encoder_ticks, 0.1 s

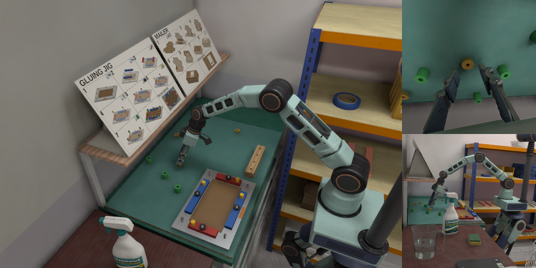R joints 7 48 -3 78 19 35 -39, 719 -57 71, 36 11 -93, -29 96 0, 46. Torso joints 367. Base. Camera 186 829 1010, 34 -71 -62, -91 -41 -3
2125,2593,2018,2935,2267,2449,1606,46,367,0,0,2048

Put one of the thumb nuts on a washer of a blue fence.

2125,2611,2020,2928,2268,2438,1606,46,367,0,0,2048
